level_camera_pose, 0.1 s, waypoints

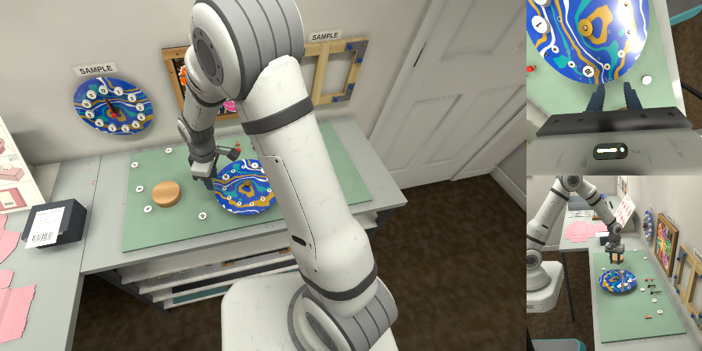R -157 647 463, 1 100 0, -15 0 -99, 34. Base. Head -7 53. Camera 748, 0 80 60, 100 0 0
R461662366501600500485500401034 B500500500 E500500

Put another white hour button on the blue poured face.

R444662362500600500436500423034
